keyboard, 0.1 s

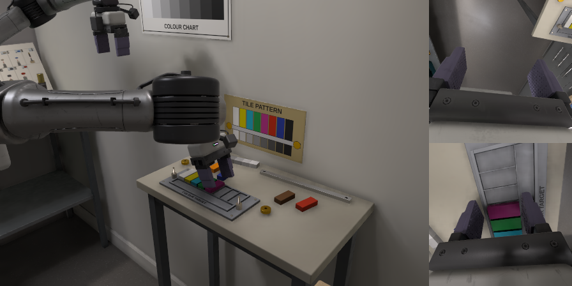R -2 419 760, 26 94 -24, -69 0 -73, 59. L -298 133 1017, 0 100 0, 73 0 -68, 94. Base. Camera 464, -1 39 92, 100 3 0

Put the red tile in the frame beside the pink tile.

R> d20 r3 s7 e1
